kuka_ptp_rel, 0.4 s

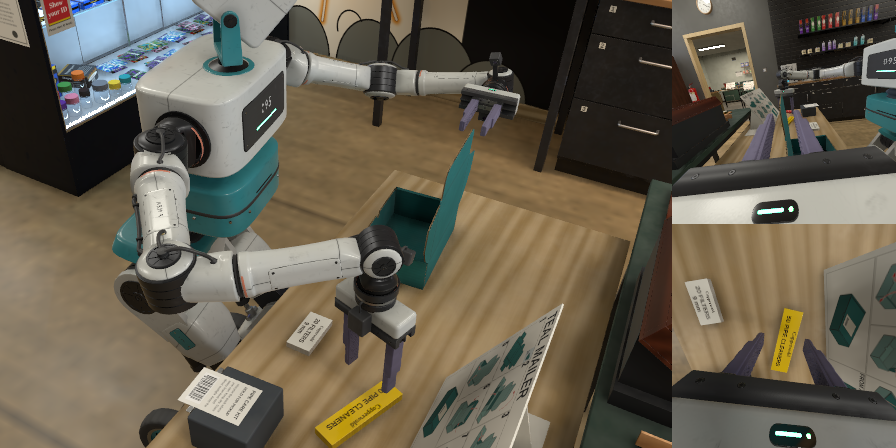R joints 84 60 -77 88 -92 97 -37, 495 -378 92, 1 2 -100, 90 -44 0, 73. L joints 65 40 -41 50 146 -97 100, 549 201 274, -10 -100 0, -100 10 0, 36. Torso joints 231. Base. Camera 647 -1099 939, -24 77 -60, 95 32 4

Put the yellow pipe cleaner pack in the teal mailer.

R: PTP_REL {A1 -2.79, A2 0.52, A3 -0.90, A4 -2.21, A5 -1.62, A6 -3.05, A7 0.59}
L: PTP_REL {A1 -0.05, A2 -0.09, A3 -0.05, A4 -0.18, A5 -0.04, A6 -0.05, A7 -0.19}
